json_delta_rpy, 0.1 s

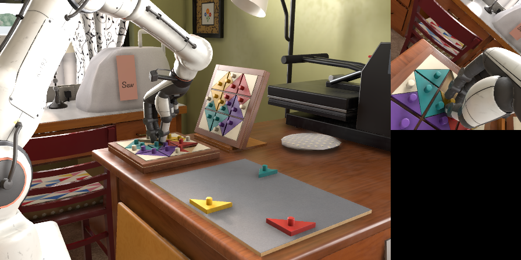R 524 441 52, -1 2 -100, -19 98 2, 4, tips 22 53 177, 34 79 178, 9 77 177, -14 61 80, -32 59 72. Camera 89 -664 371, 44 87 -24, 89 -45 0

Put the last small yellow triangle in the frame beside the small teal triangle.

{"arm": {"position": {"x": 0.8, "y": 0.4, "z": 6.0}, "grip": 0.11, "thumb": {"thumb_x": 0.0, "thumb_y": -3.6, "thumb_z": 0.0}, "index": {"index_x": 0.0, "index_y": 4.6, "index_z": 0.0}, "middle": {"middle_x": 0.0, "middle_y": 4.5, "middle_z": -0.1}, "ring": {"ring_x": 0.3, "ring_y": -0.5, "ring_z": 1.8}, "little": {"little_x": -0.8, "little_y": -1.0, "little_z": 1.6}}}
